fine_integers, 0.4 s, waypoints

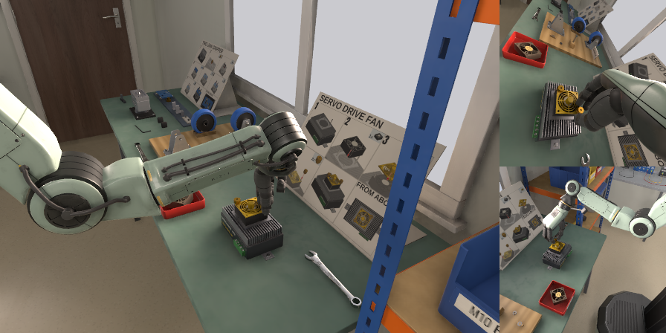R 642 -82 109, 0 0 -100, 65 76 0, 19, tips 20 37 149, 31 75 150, 8 75 150, -13 48 79. Camera 186 -560 592, 56 66 -50, 76 -65 0
64186,-8163,10869,10953,29391,-38,1861,1953,3727,14888,3052,7479,14983,826,7516,15012,-1321,4814,7944

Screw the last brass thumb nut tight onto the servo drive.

64158,-8126,10952,9569,29918,54,1866,2027,3794,14852,3054,7493,14987,803,7550,14964,-1319,4813,7953
